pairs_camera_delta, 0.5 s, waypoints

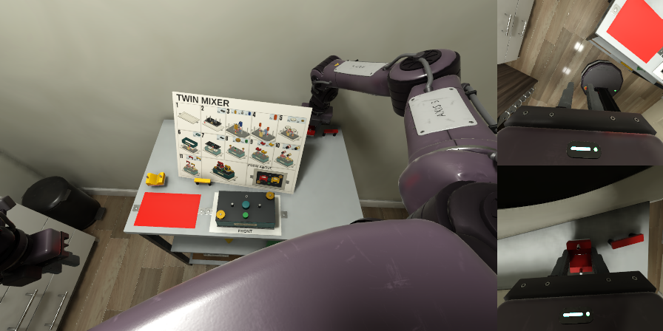R 248 -149 870, 2 45 89, 98 16 -10, 39. L -391 211 455, 0 55 84, 91 -34 23, 24. Base. Head -24 57. Camera 688, 0 -54 -84

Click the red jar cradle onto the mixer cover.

R: position x=+1 y=+23 z=-81 rotation rx=-1.2 ry=-8.7 rz=-12.6 grip=-39 | L: position x=+0 y=+0 z=-1 rotation rx=+0.1 ry=+0.0 rz=+0.0 | base forward=+0 left=+0 turn_left=+0.0
